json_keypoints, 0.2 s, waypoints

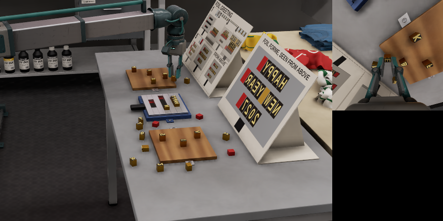R 948 214 45, 0 0 -100, -83 56 0, 17. Base. Camera 482 -1742 808, 20 89 -42, 98 -21 2
{"arm": {"points": [948.8, 214.0, 164.9, 963.8, 203.9, 44.8, 933.0, 224.5, 44.9]}, "base": [0.0, 0.0, 0.000]}

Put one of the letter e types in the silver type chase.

{"arm": {"points": [945.2, 202.9, 196.8, 956.4, 195.9, 76.7, 933.4, 210.4, 76.8]}, "base": [0.0, 0.1, 0.000]}
